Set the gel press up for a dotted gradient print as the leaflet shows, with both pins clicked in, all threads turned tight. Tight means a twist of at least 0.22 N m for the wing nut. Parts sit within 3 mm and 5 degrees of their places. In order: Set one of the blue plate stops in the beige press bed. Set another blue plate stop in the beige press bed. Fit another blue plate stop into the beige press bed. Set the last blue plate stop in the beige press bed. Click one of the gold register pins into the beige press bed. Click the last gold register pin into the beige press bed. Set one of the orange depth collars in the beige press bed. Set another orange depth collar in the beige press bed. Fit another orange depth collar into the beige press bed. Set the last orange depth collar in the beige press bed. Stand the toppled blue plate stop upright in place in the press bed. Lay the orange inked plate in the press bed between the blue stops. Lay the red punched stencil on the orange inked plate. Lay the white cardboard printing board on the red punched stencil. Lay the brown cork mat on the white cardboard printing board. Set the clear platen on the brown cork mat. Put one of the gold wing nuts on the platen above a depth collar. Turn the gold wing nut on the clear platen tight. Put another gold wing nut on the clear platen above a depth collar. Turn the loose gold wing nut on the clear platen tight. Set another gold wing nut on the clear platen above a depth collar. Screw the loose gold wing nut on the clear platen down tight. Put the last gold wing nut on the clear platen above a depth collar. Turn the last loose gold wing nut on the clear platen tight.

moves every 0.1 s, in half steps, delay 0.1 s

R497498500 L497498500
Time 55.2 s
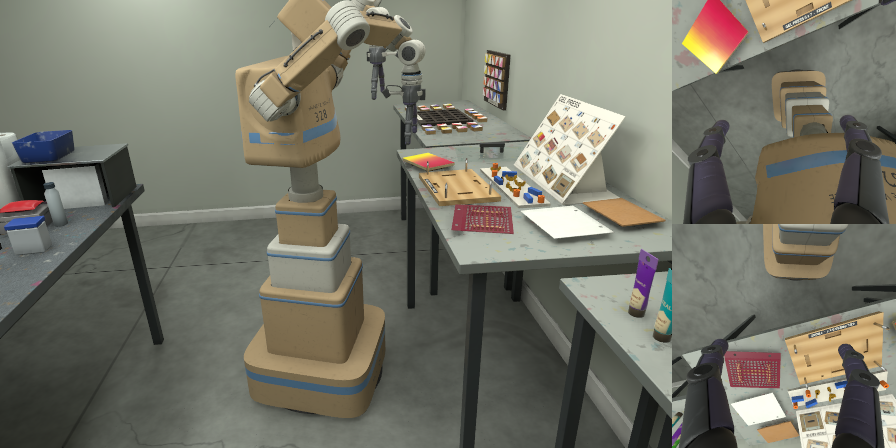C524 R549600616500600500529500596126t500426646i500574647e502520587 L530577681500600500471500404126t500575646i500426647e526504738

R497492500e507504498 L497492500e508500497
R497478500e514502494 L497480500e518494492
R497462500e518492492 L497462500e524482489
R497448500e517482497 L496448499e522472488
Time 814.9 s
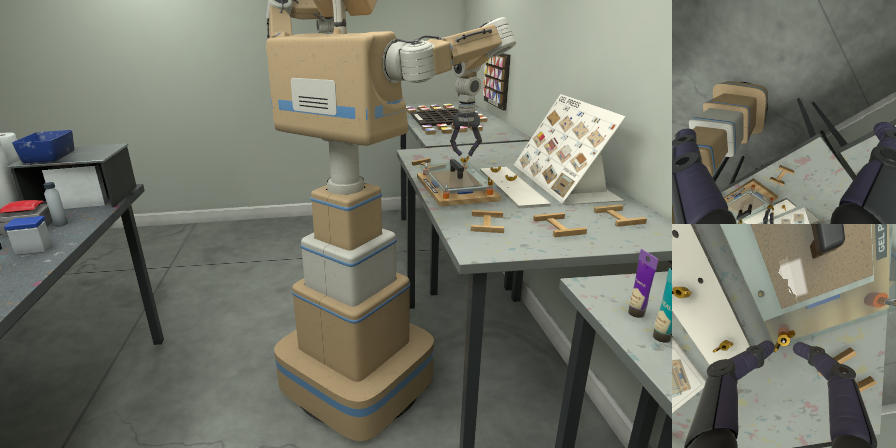C524 R608636683500600500402500521021t500481646i500518647e615537637 L487582792500600500555500584126t500601627i500397629e443506760

R500496497500386500500e496490504
R497498497500386500500
R498498496500388500500e499506504
R500498497501386499500
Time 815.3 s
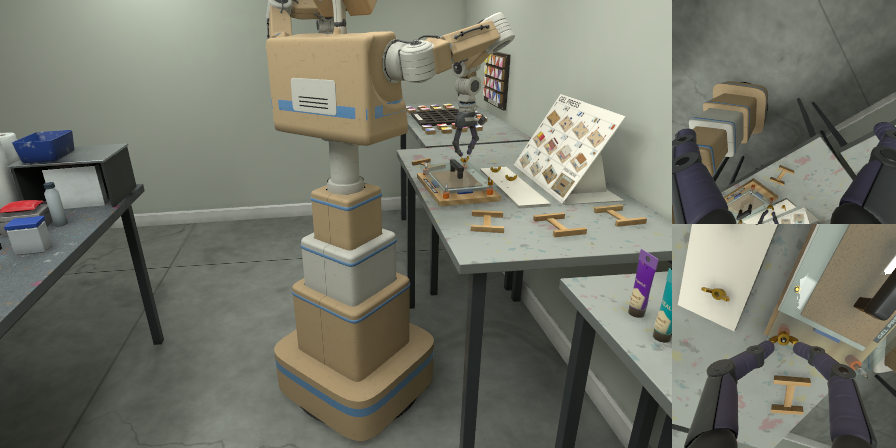C524 R608636683500600500417500444021t500481646i500518647e614533638 L487582792500600500555500584126t500601627i500397629e443506760

R501498496501394499500e501502499
R500498497500430500500
R500498497500472500500
hold
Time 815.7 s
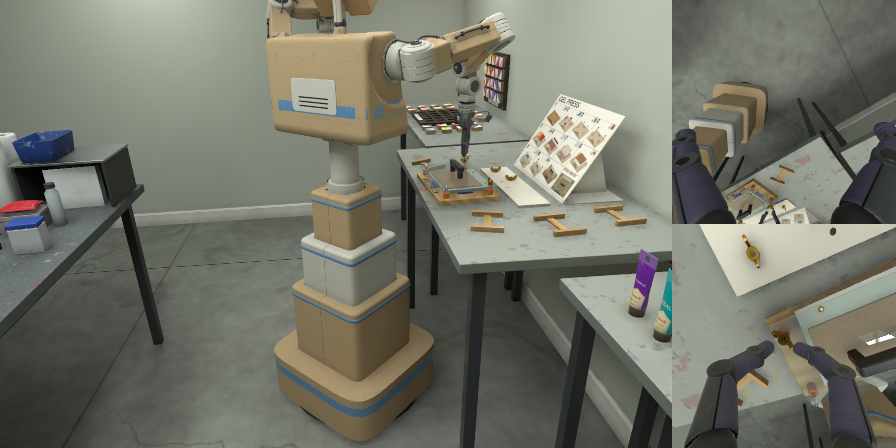C524 R608636683500600500464500407021t500481646i500518647e614534638 L487582792500600500555500584126t500601627i500397629e443506761

hold
R500520497500484500500
R499538499500478500500e502540510
R499532499500520500500e507548501
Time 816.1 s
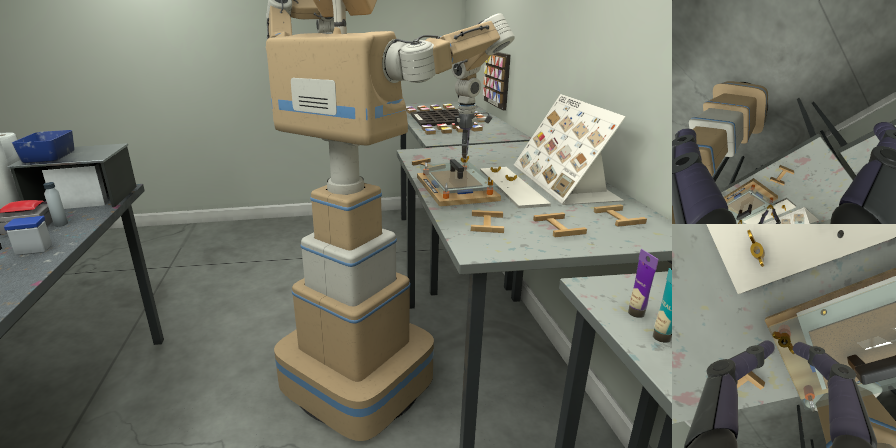C524 R608638683500600500471500404021t500481646i500518647e614534639 L487582792500600500555500584126t500601627i500397629e443506760

R500510497500574500500
R500500497500604500500
R497496497503610500500
R499496499503612500500
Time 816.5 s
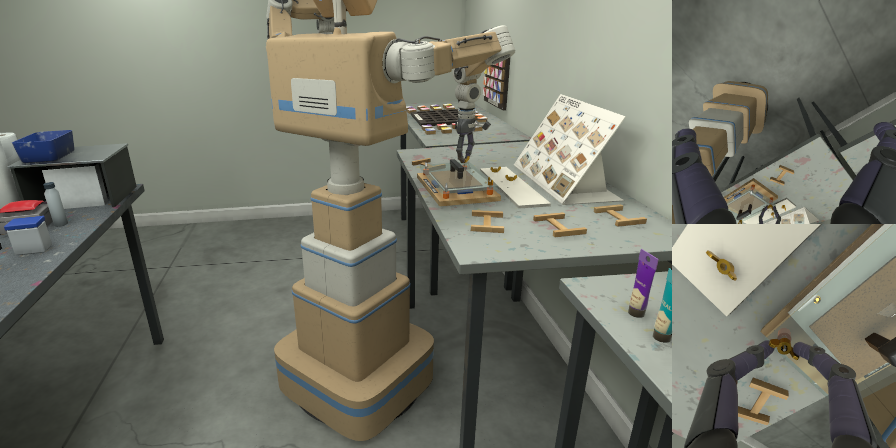C524 R608641683500600500428500430022t500480646i500519647e615542638 L487582792500600500555500584126t500601627i500397629e443506760

R499496499500614500500e500516500
R499498499499610501500
R499498499500610500500e499512501
R500498497500612500500
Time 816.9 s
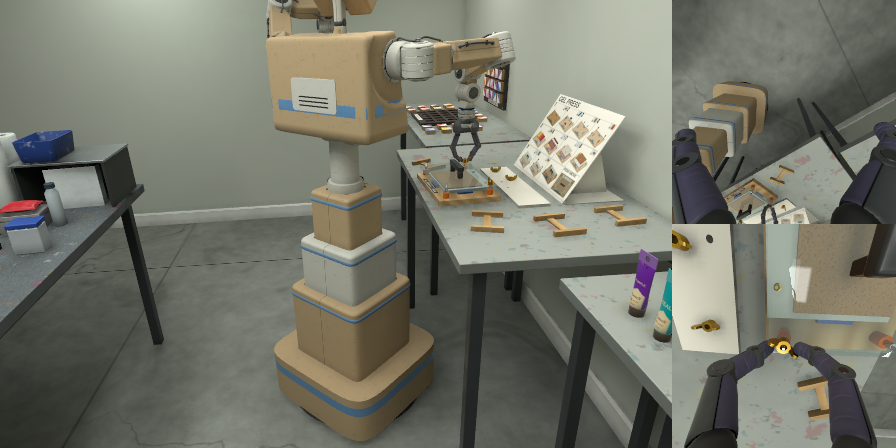C524 R608641683500600500400500503022t500480646i500519647e616546637 L487582792500600500555500584126t500601627i500397629e443506761

R500496497501610501500
R500498497501612501500e501514499
R500498497500612500500t500501499e497498506
R498498496500610500500
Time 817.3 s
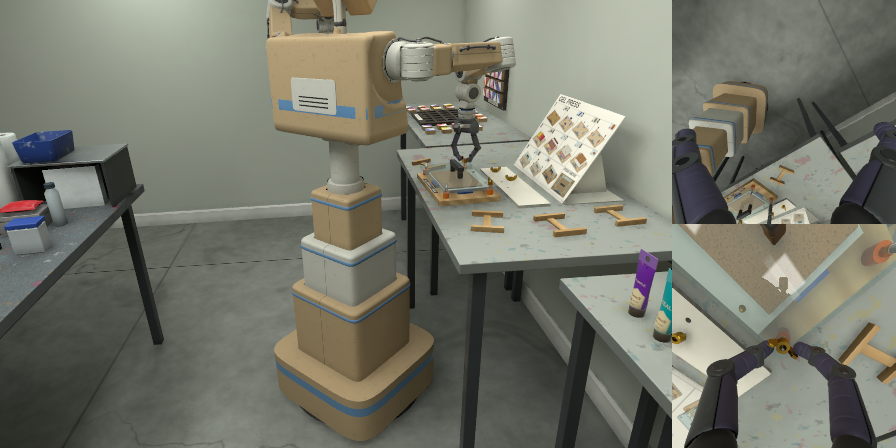C524 R608641683500600500432500573022t500480646i500519647e617549635 L487582792500600500555500584126t500601627i500397629e443506761

R497498497500610500500e497498506
R498498496500612500500
R499496499500612500500t500501500e497502506
R498498496501614501500t500502500e500500500
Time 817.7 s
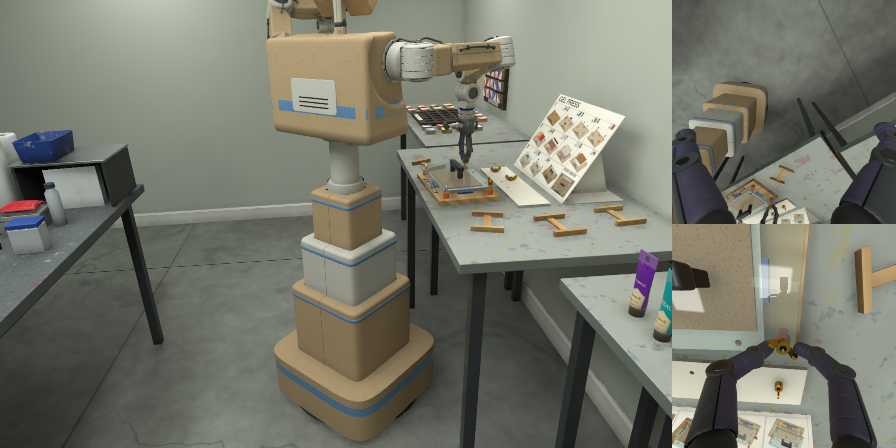C524 R608641683500600500504500600022t500480646i500519647e616548636 L487582792500600500555500584126t500601627i500397629e443506760

R499494499503600500500
R499476499500550500500e497484500
R499460499500492500500e496460504
R499464499500440500500e497452506
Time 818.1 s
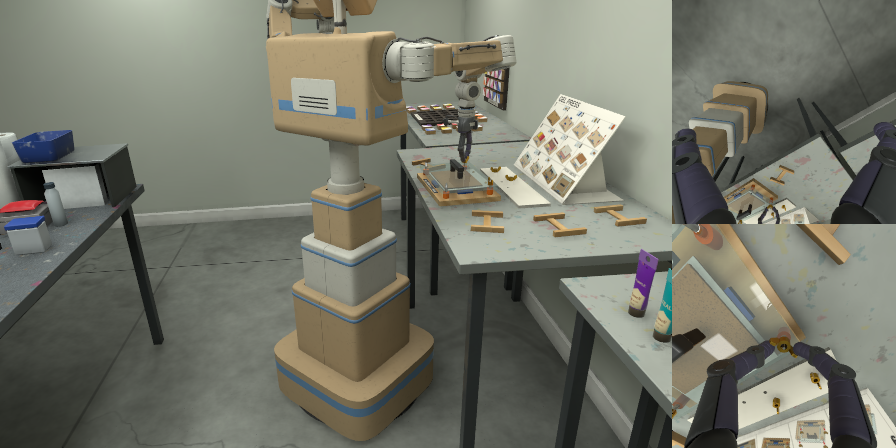C524 R608639683500600500553500585021t500481646i500519647e617548635 L487582792500600500555500584126t500601627i500397629e443506761

R498484496500410500500e495470506
R498496496499396499500t500499500e495486509
R501498496499394499500
R501496499500396500500
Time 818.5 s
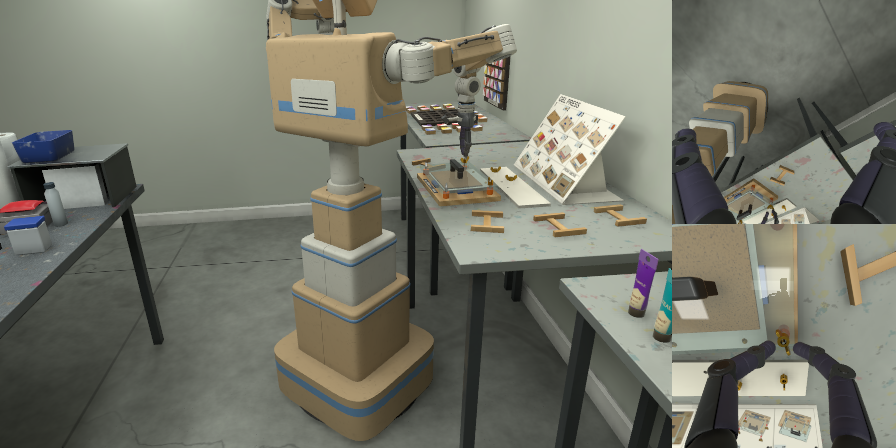C524 R608636683501600500493500600020t500482646i500518647e616541636 L487582792500600500555500584126t500601627i500397629e443507760

R500500497500394500500
R498498496500394500500
R500498497500394500500
R500498497500396500500e489482515
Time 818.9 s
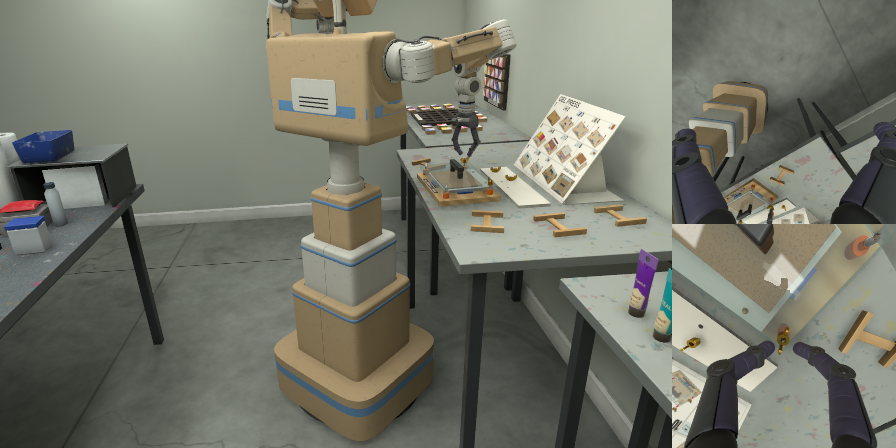C524 R608636683500600500427500568021t500481646i500518647e615538637 L487582792500600500555500584126t500601627i500397629e443506760

R500498497500394500500
R498496496500394500500
R498498496500392500500e496496504
R500496497501394499500e500504500
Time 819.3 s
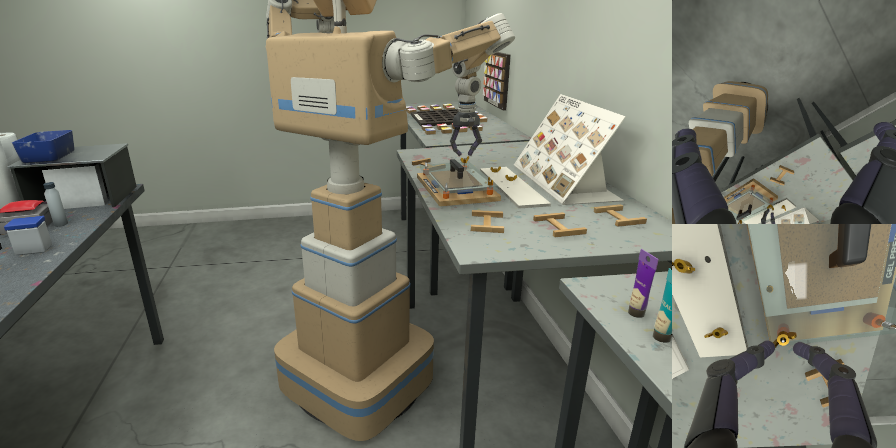C524 R608636683500600500400500500021t500481646i500518647e614534638 L487582792500600500555500584126t500601627i500397629e443506761

R500498497501394499500
R500498497500396500500e497500506
R500498497499396499500e499504504
R500498497500394500500
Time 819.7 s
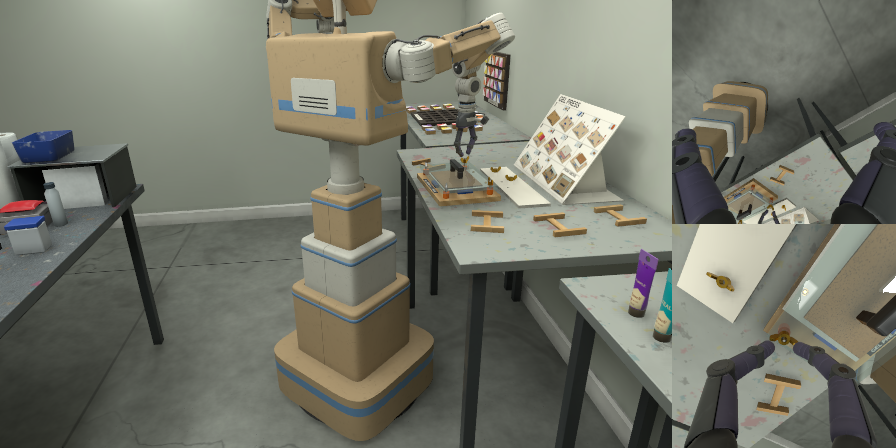C524 R608636683500600500427500432021t500481646i500518647e614534638 L487582792500600500555500584126t500601627i500397629e443506760

R498502496500398500500e497504506
R500518497500420500500e502520504
R500536497501454499500e503536506
R500530497501516499500
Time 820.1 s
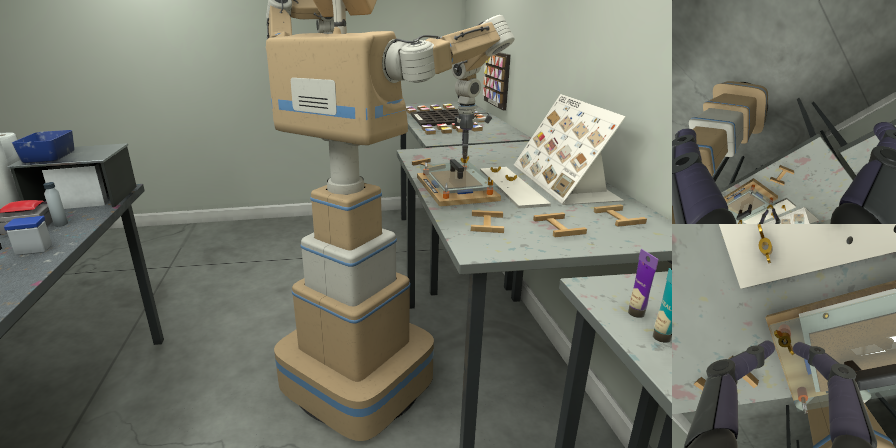C524 R608639683500600500481500402021t500481646i500518647e614535639 L487582792500600500555500584126t500601627i500397629e443506761

R500510497500574500500
R500498497500606500500
R498496496500610500500
R499498499501610501500
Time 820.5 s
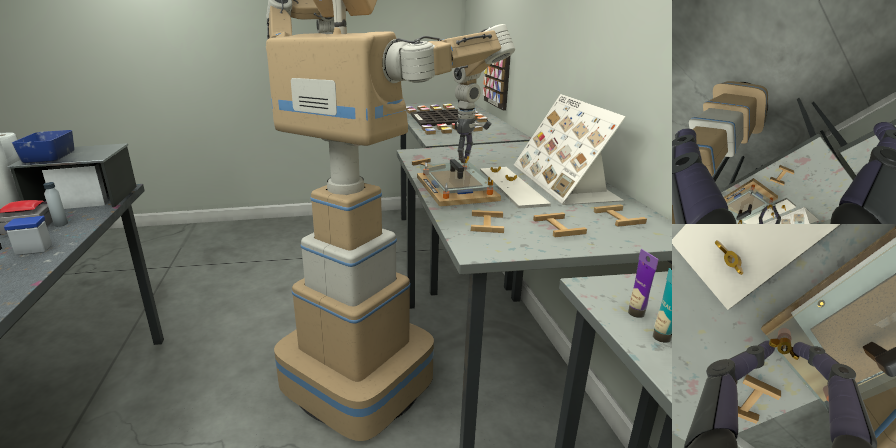C524 R608641683500600500435500424021t500481646i500519647e615541638 L487582792500600500555500584126t500601627i500397629e443506760

R499498499501610501500
R499498499500612500500e499510501
R499498499500610500500
R499496499500612500500
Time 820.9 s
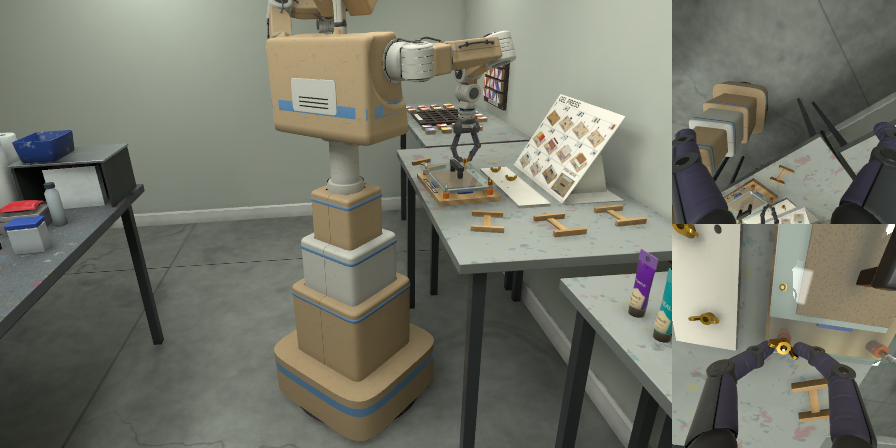C524 R608641683500600500400500492021t500481646i500519647e616545637 L487582792500600500555500584126t500601627i500397629e443506760

R500498497500612500500
R500498497500612500500e500516500
R500498497500610500500e499510499
R500498497500610500500e497500503
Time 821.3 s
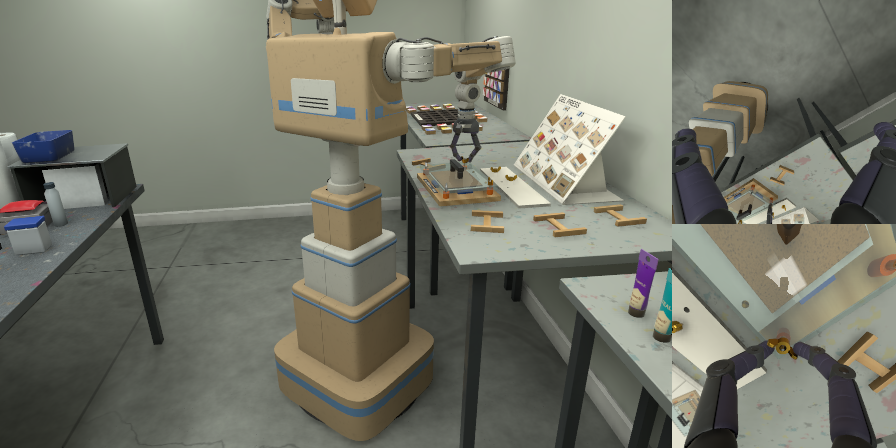C524 R608641684500600500424500565022t500480646i500519647e616548636 L487582792500600500555500584126t500601627i500397629e443506760

R498498496500610500500e497498503
R498498496500610500500e497496506
R498498496501610501500
R499496499503612500500t500501500e500502503
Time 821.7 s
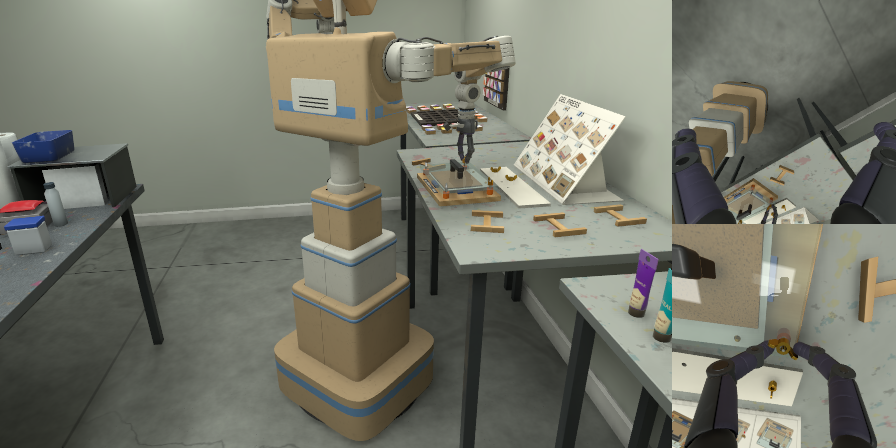C524 R608641683500600500493500600022t500480646i500519647e616548636 L487582792500600500555500584126t500601627i500397629e443506760

R497494497500600500500e497496506
R497476497500550500500
R499460499500492500500
R499466499500438500500
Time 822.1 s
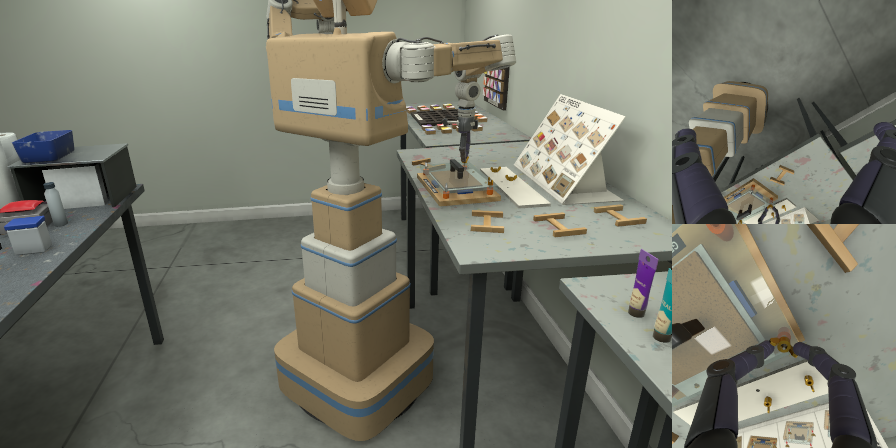C524 R608639683500600500543500590022t500480646i500519647e617547636 L487582792500600500555500584126t500601627i500397629e443506760

R500484497500404500500
R500496497500390500500
R500498497500386500500
R500498497500386500500
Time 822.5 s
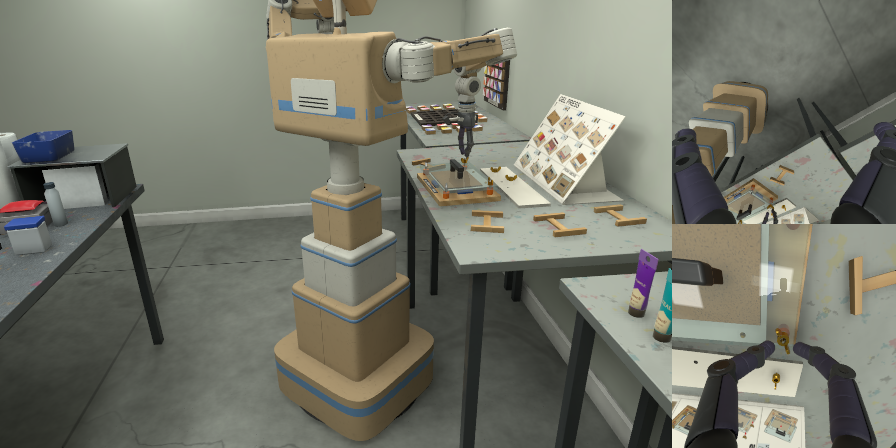C524 R608636683500600500477500597021t500481646i500518647e617543635 L487582792500600500555500584126t500601627i500397629e443506760

R500498497500386500500e493480510
R498498496500386500500
R500498497501386499500
R498498496500386500500
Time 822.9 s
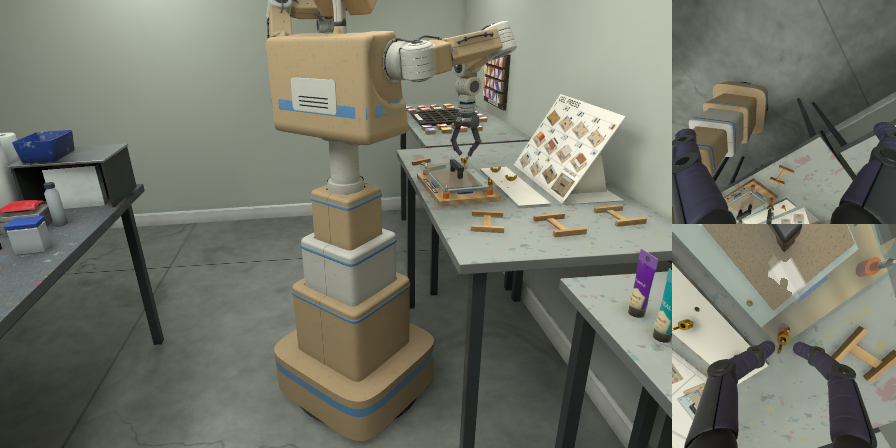C524 R608636683500600500414500551021t500481646i500518647e616539637 L487582792500600500555500584126t500601627i500397629e443506761

R500496497500386500500e488480516
R500498497499384499500
R500498497501384499500
R498498496500384500500e496496504
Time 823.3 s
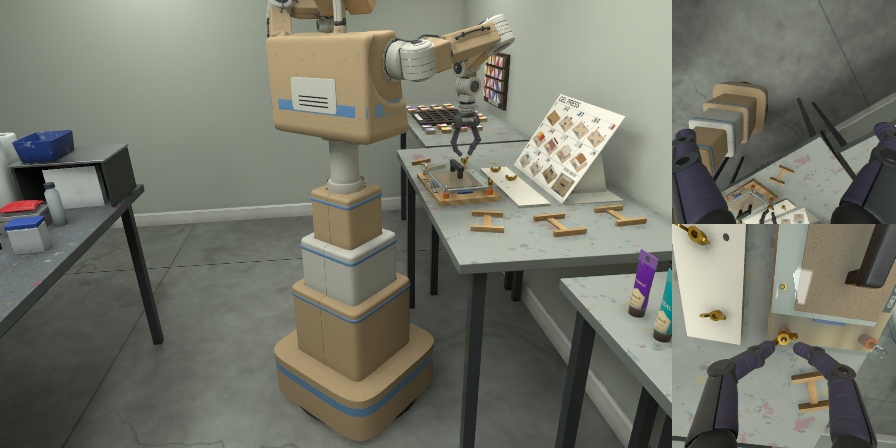C524 R608636683500600500404500473021t500481646i500518647e614535638 L487582792500600500555500584126t500601627i500397629e443506761

R500496497500384500500e501506499
R500498497500386500500
R500498497500392500500e497500506
R500498497501430499500
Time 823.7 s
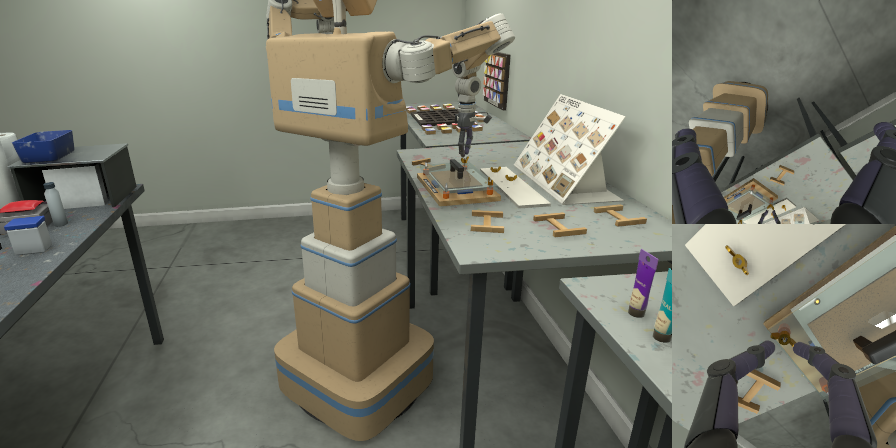C524 R608636683500600500454500411021t500481646i500518647e614534638 L487582792500600500555500584126t500601627i500397629e443506760

R500498497501474499500
hold
R500496497500500500500
hold
R500502497500498500500
R498520496500484500500
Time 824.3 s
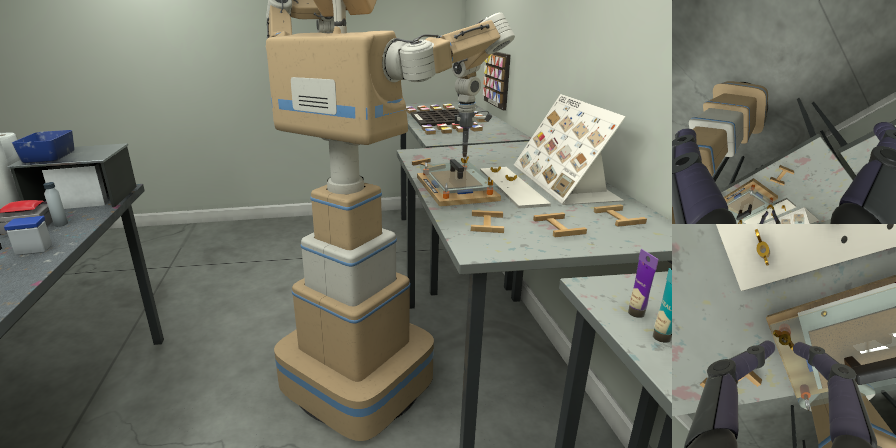C524 R608636683500600500473501404021t500481646i500518647e614534639 L487582792500600500555500584126t500601627i500397629e443506761

R498536496500478500500e502540507
R499530499500520500500
R500512497500574500500
R500498497503606500500
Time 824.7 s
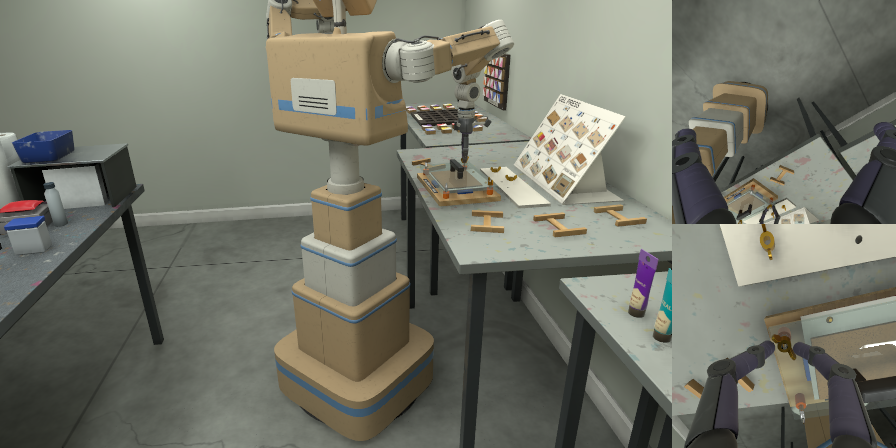C524 R608641683500600500476500403021t500481646i500518647e614539639 L487582792500600500555500584126t500601627i500397629e443506761

R498498496501610501500
R497498497500610500500
R499498499500610500500t500499500e501516501
R499498499500610500500
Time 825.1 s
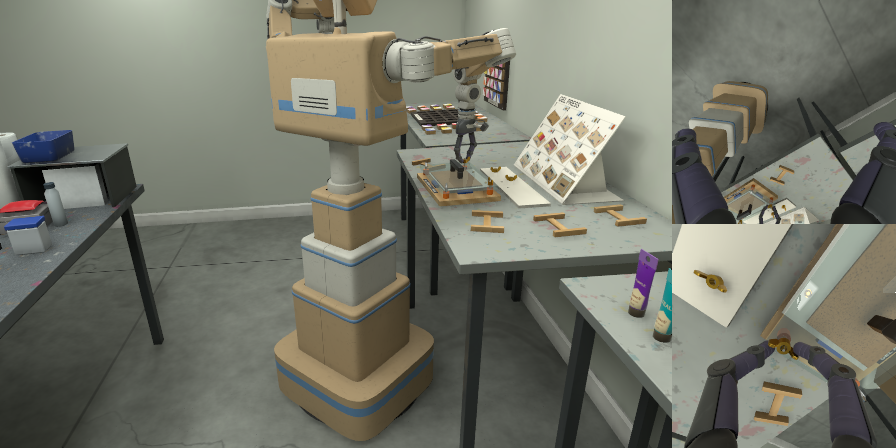C524 R608641683500600500415500447021t500481646i500519647e616544637 L487582792500600500555500584126t500601627i500397629e443506760

R499496499501612501500e501512499
R499498499501612501500
R500498497500610500500t500501500
R500498497500610500500e500516500
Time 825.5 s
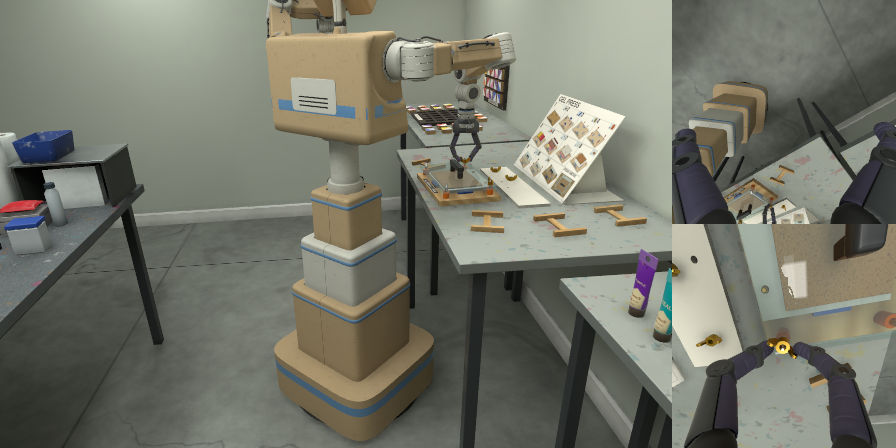C524 R608641683500600501403500523022t500480646i500519647e616547636 L487582792500600500555500584126t500601627i500397629e443506761

R500498497500612500500e499508501
R498498496500612500500e497496506
R498496496500612500500
R498498496501612501500t500502500e500500506
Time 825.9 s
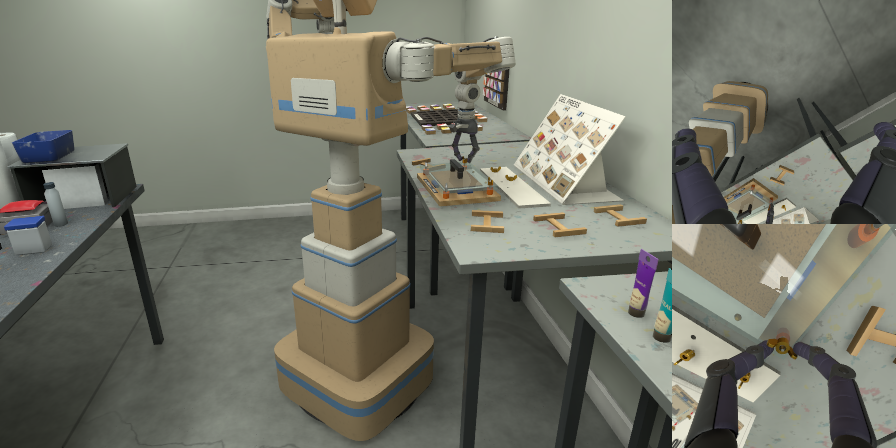C524 R608642683500600500448500585022t500480646i500519647e616548636 L487582792500600500555500584126t500601627i500397629e443506760

R498498496501612501500t500502499
R497496497501612501500e499496504
R499494499500600500500
R499476499500550500500
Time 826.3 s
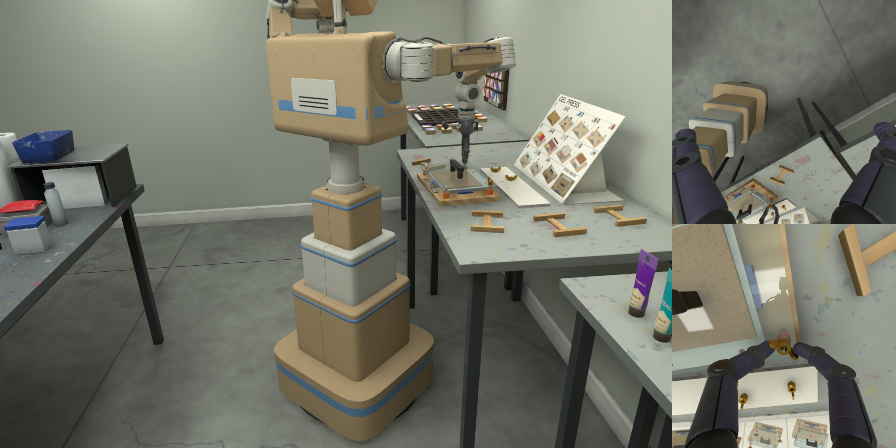C524 R608642683500600500524500597021t500481646i500519647e617549635 L487582792500600500555500584126t500601627i500397629e443506761

R499460499500490500500
R499466499500436500500
R498484496500402500500
R500496497500386500500t500499500
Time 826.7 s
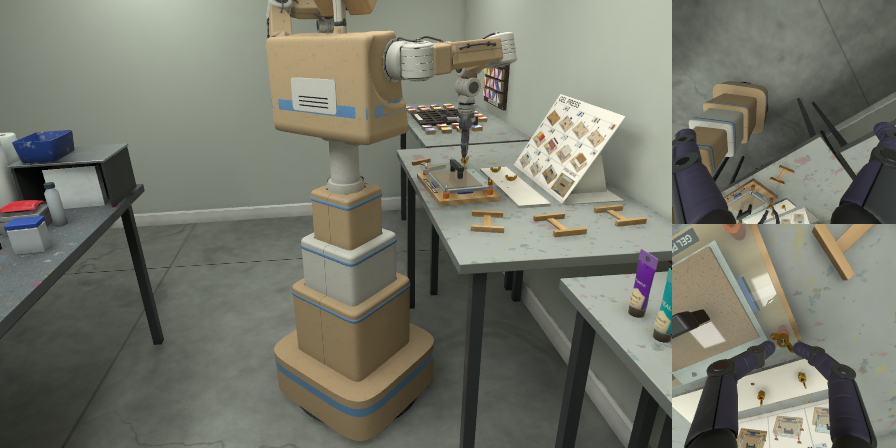C524 R608636683500600500528500596020t500482646i500518647e617545635 L487582792500600500555500584126t500601627i500397629e443506761

R500498497500382500500
R500498497500382500500
R500498497500380500500e493480510
R500498497501380499500
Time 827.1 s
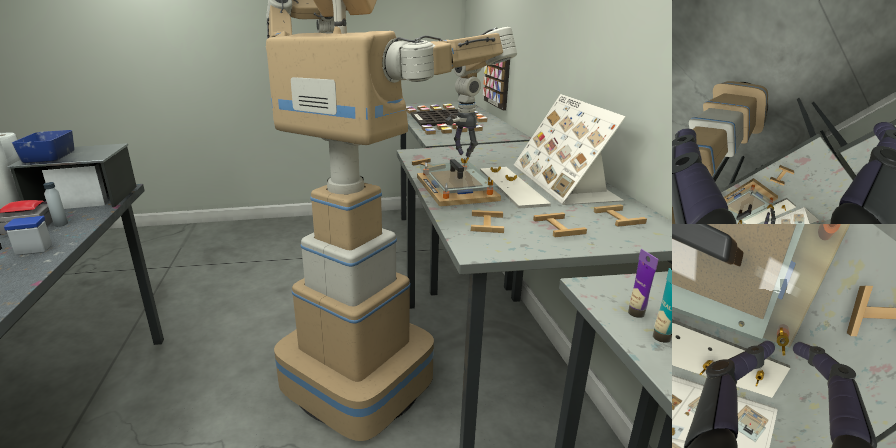C524 R608636683500600500449500586021t500481646i500518647e616542636 L487582792500600500555500584126t500601627i500397629e443506761

R498498496501380499500
R498498496499382499500e489480515
R500498497499382499500
R500496497500384500500
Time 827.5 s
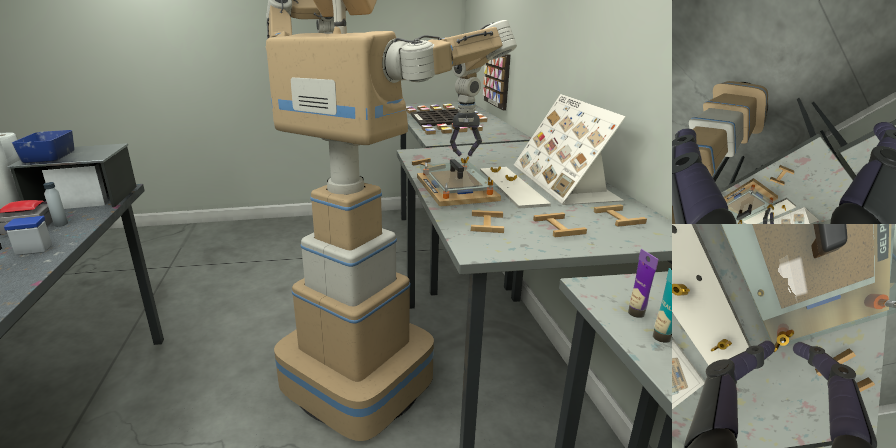C524 R608636683500600500402500519021t500481646i500518647e615537637 L487582792500600500555500584126t500601627i500397629e443506761

R500496497500384500500
R498498496500382500500
R500498497500384500500e497504506
R500498497500382500500
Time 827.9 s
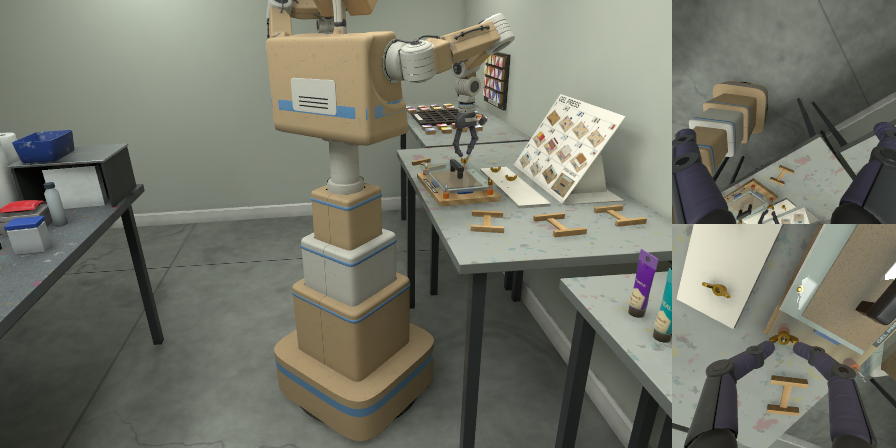C524 R608636683500600500420500440021t500481646i500518647e614534639 L487582792500600500555500584126t500601627i500397629e443506761

R500502497500388500500e499506504
R500518497501412499500
R500536497501450499500e503538506
R500528497500518500500e508542500
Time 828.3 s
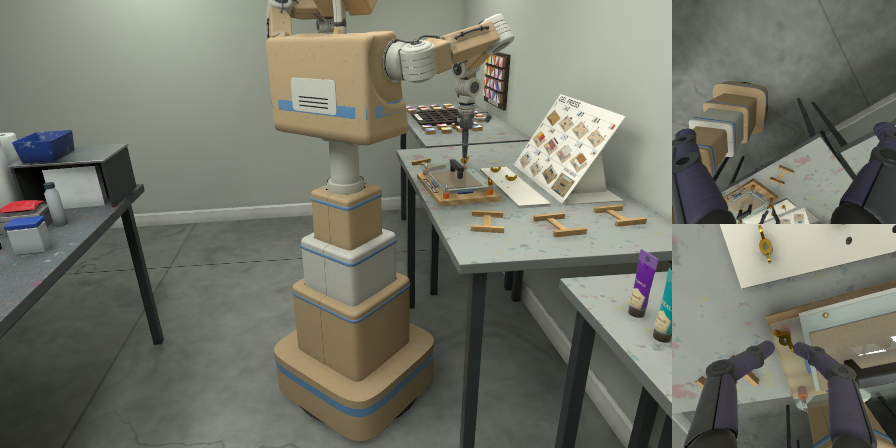C524 R608638683500600500483500401021t500481646i500518647e614535639 L487582792500600500555500584126t500601627i500397629e443506761

R498510496500578500500e506532497
R500500497500612500500
R498500496501618501500
R499496499503618500500
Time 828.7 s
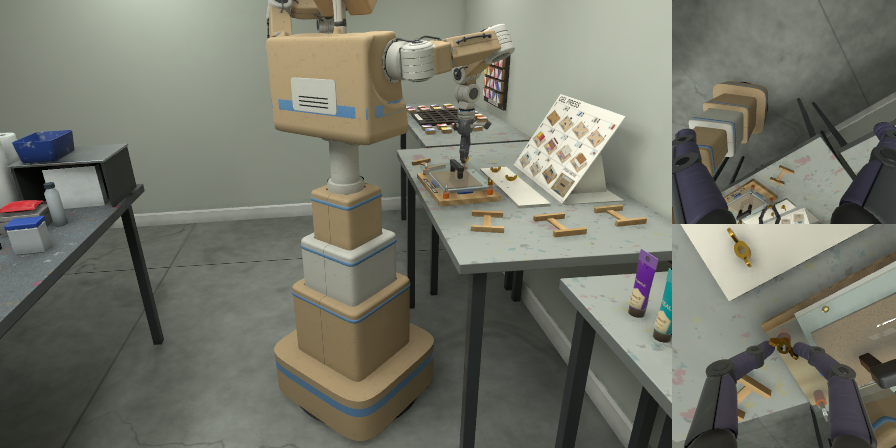C524 R608642683500600500447500415021t500481646i500519647e615542638 L487582792500600500555500584126t500601627i500397629e443506761

R499496499500618500500e500514500
R499498499500616500500
R499498499500618500500t500500501
R500498497501618501500
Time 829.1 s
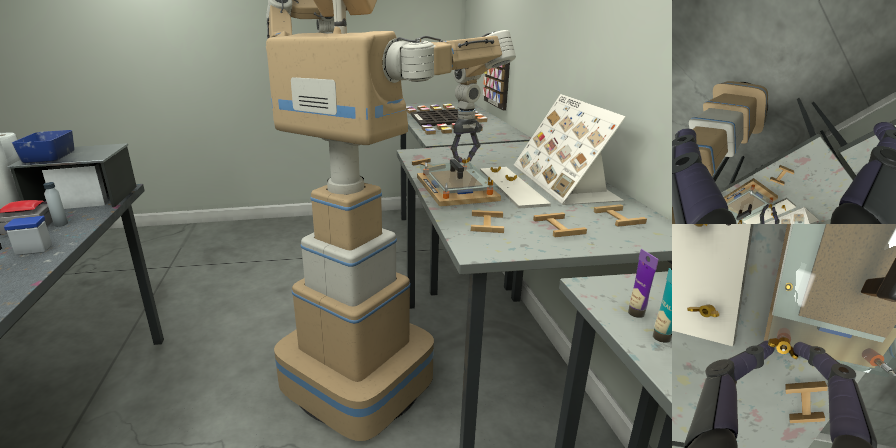C524 R608642683500600500402500482022t500481646i500519647e616545637 L487582792500600500555500584126t500601627i500397629e443506761

R500496497501620501500e501514499
R500498497500618500500t500501500
R499498499500618500500e496496507
R498498496500618500500
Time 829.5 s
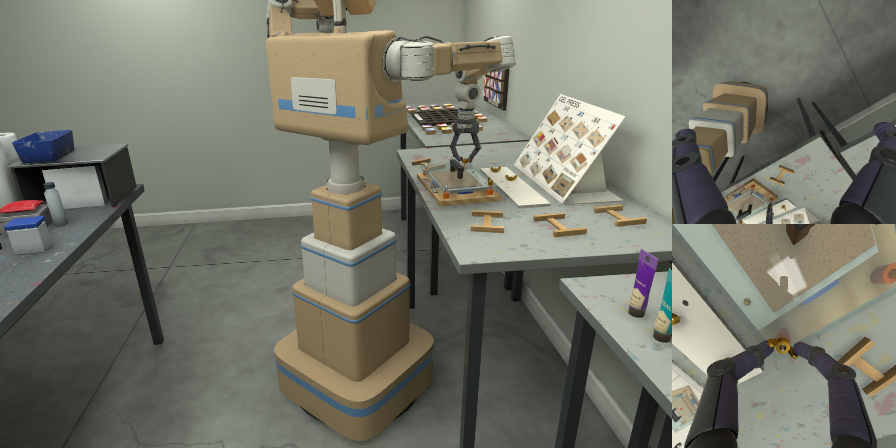C524 R608642684500600501420500561022t500480647i500519647e617549636 L487582792500600500555500584126t500601627i500397629e443506761

R498496496501618501500e500496506
R498498496501620501500t500502499
R498498496501618501500e500502506
R497498497500616500500e497504506
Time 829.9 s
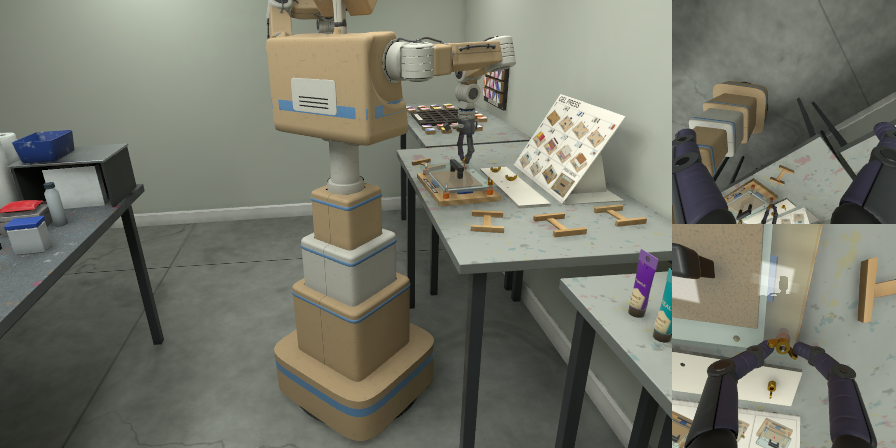C524 R608642683500600500492500600022t500480647i500519647e617549636 L487582792500600500555500584126t500601627i500397629e443506760

R499492499500606500500
R499476499500554500500e499490501
R499460499501494501500e497458503 Le510498504
R499466499500440500500e496454507
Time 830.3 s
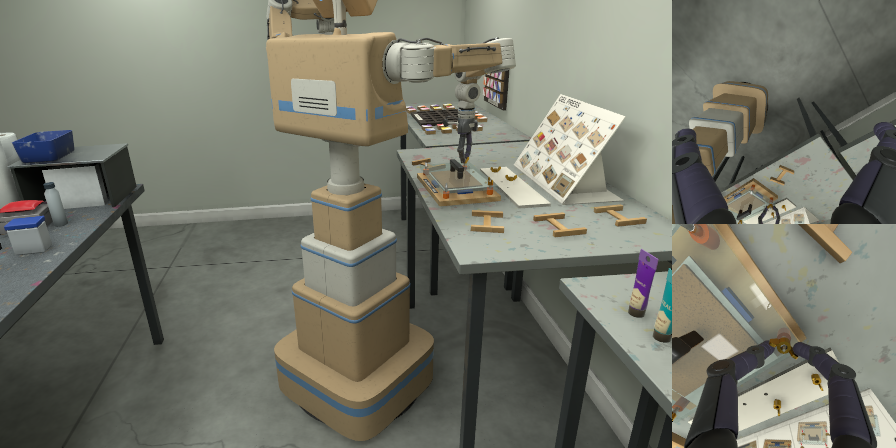C524 R608640683500600500555500583021t500481646i500518647e617548635 L487582792500600500555500584126t500601627i500397629e443506760

R498486496500410500500e496468507
R498496496500396500500t500499500e493482507
R501496499500394500500
R498500496499392499500
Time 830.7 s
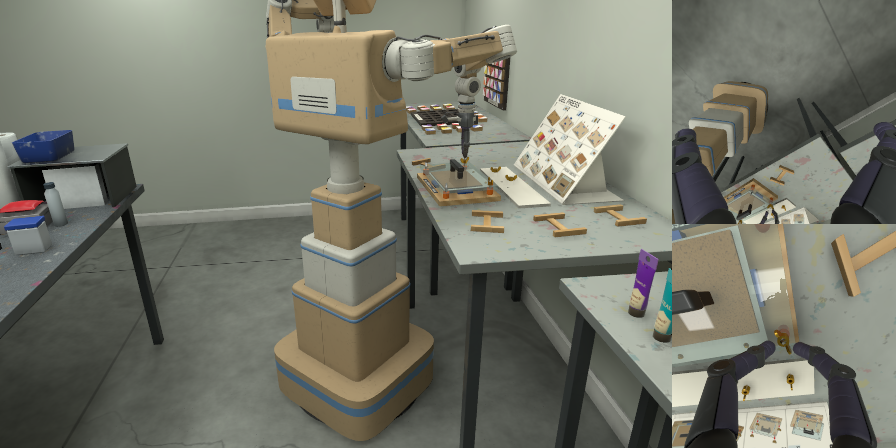C524 R608636684500600501505499600020t500482646i500518647e616541636 L487582792500600500555500584126t500601626i500397629e443506761

R500494497500394500500
R498498496500396500500
R500498497500396500500
R500498497500394500500
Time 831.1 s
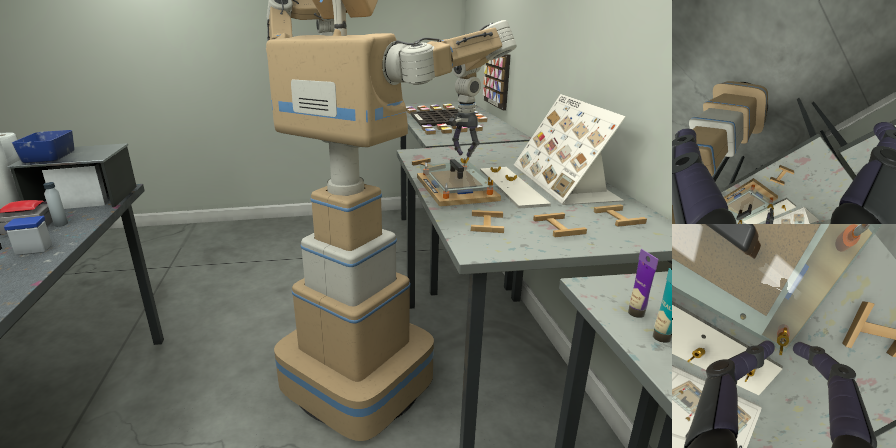C524 R608636683500600500435500576021t500481646i500518647e615538637 L487582792500600500555500584126t500601627i500397629e444507760

R500498497500394500500
R500498497500394500500
R500498497501394499500
R500498497501396499500
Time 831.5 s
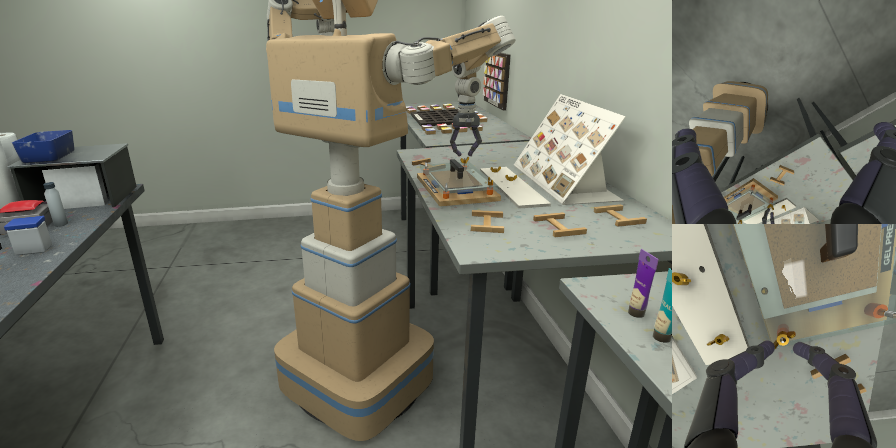C524 R608636683500600500401500510021t500481646i500518647e614535638 L487582792500600500555500584126t500601627i500397629e444507760

R500498497500394500500e499506507
R500498497499394499500
R500502497500398500500e503508500
R498522496500420500500
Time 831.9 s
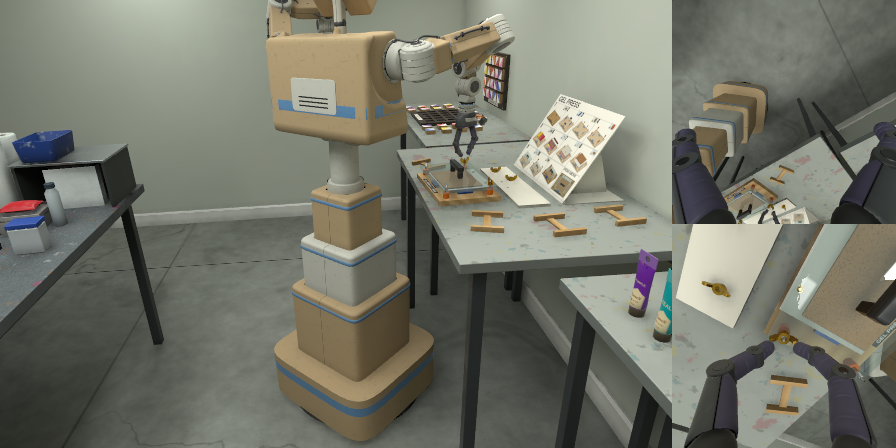C524 R608636684500600500420500440021t500481646i500518647e614534639 L487582792500600500555500584126t500601626i500397629e443506761

R498538496500444500500
R500530497501472499500
hold
hold
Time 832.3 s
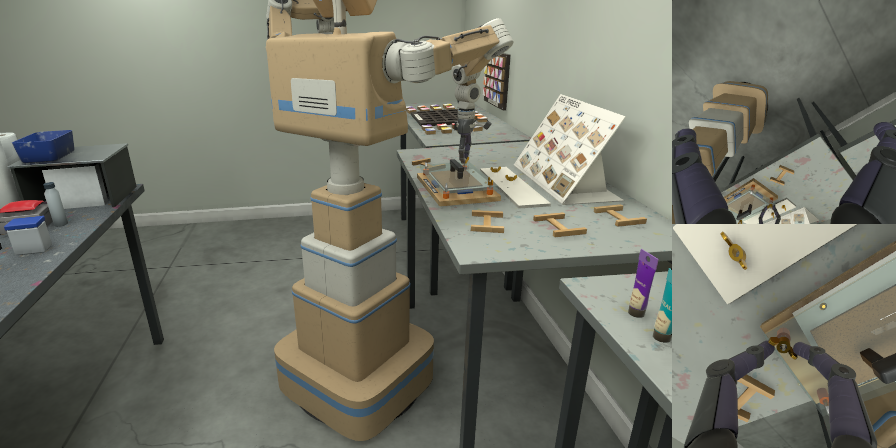C524 R608642683500600500452500412021t500481646i500519647e613538640 L487582792500600500555500584126t500601627i500397629e443506761

hold
R500498497500500500500t500505500i500495500
hold
Ri500499500
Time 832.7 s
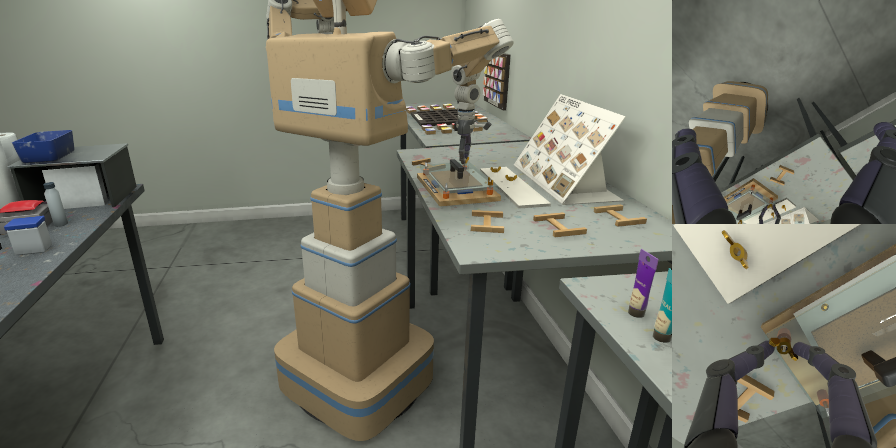C524 R608642683500600500452501412020t500481646i500518647e614538640 L487582792500600500555500584126t500601627i500397629e443506761

Rt500501500i500498499
Rt500504498i500492497
Rt500508496i500486494
Rt500508496i500485494
Rt500504498i500492497
